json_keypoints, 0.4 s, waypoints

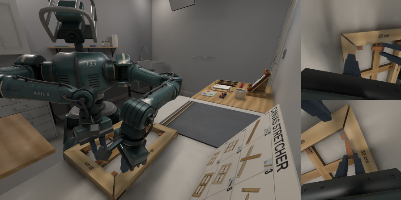R 426 95 71, 9 10 -99, 46 -89 -5, 18. L 511 173 77, -21 -18 -96, -89 -37 26, 0. Base. Camera 850 170 422, -91 22 -35, 24 97 0
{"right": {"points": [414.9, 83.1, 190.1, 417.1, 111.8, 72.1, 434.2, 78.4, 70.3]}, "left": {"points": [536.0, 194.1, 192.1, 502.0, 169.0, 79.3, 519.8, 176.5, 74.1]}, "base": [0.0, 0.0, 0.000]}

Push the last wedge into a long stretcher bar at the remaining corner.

{"right": {"points": [424.2, 114.7, 159.5, 427.3, 130.6, 40.2, 440.2, 115.3, 40.1]}, "left": {"points": [563.7, 228.1, 160.7, 523.8, 194.4, 52.2, 538.2, 206.3, 45.0]}, "base": [-0.1, 0.0, 0.000]}
